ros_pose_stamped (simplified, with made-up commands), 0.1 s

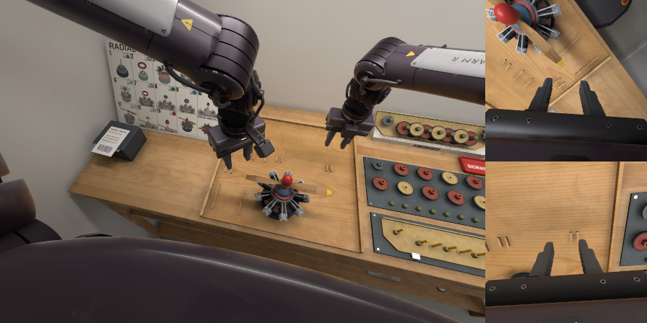R 577 -177 121, 0 0 -100, 1 -100 0, 37. L 390 90 216, 0 0 -100, -67 74 1, 40. Base. Head 13 58. Camera 124 15 648, 52 12 -85, 23 -97 0
right_pose: {position: {x: 0.5767, y: -0.1775, z: 0.1209}, orientation: {x: -1.000, y: -0.004, z: -0.001, w: 0.002}}
right_gripper: {position: 0.0368}
left_pose: {position: {x: 0.3900, y: 0.0901, z: 0.2161}, orientation: {x: 0.360, y: -0.933, z: -0.003, w: 0.001}}
left_gripper: {position: 0.0402}
base: {forward: 0.0000, left: 0.0000, turn_left: 0.000}
head: {pan: 0.228, tilt: 1.008}

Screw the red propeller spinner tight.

finished: true
